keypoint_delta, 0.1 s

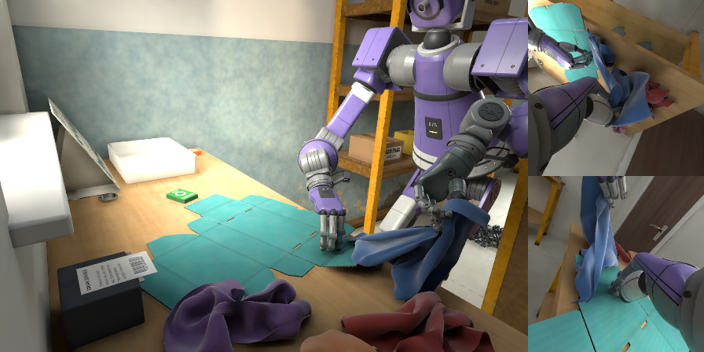R 168 399 675, 3 94 -35, 7 -35 -93, 0, tips 14 53 120, 23 47 124, 3 52 125, -13 51 122. L 314 251 516, -29 35 -89, 60 -66 -45, 0, tips 28 -54 119, 19 -64 128, 5 -38 121, -13 -47 122. Base. Camera 1155, 1 33 94, 100 -2 0

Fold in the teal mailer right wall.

R499523502499502511499504511t505518490i496486493m502490496r500500500 L502497492501498499502498499t492486492i501532488m500500500r500499500 B500500500
